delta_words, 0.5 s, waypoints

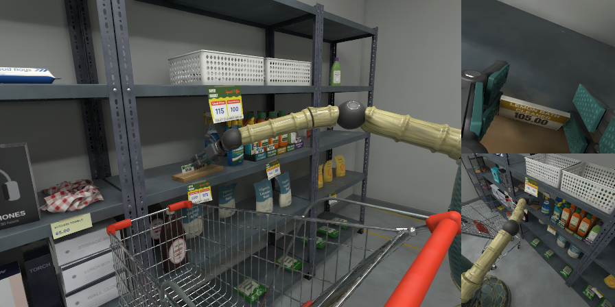R -150 279 1195, -66 50 56, 65 0 76, 68. Base. Camera 709, -1 21 98, 100 4 0

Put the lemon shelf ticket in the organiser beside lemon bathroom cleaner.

R right 2 up 15 near 1 close 13 B500500500
